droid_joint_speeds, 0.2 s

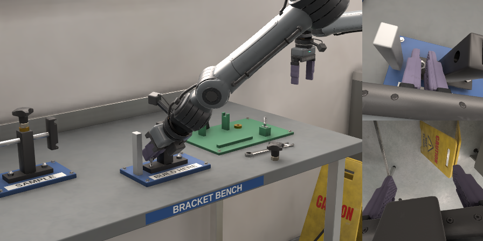R joints 23 4 9 62 1 -86 -10, 553 -335 57, 0 0 -100, 0 -100 0, 94. L joints -23 59 -8 65 -11 18 -128, 385 642 58, 75 -7 -66, -9 -100 0, 12. Torso joints 661. Base. Camera -630 1628 557, 65 -70 -28, -74 -68 -1

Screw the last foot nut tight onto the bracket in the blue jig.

[0.00, 0.00, 0.00, 0.00, 0.00, 0.00, 0.00, 0.00, 0.07, -0.03, -0.05, -0.07, 0.00, 0.02, -0.03, 1.00, 0.000, 0.000, 0.000, 0.00]
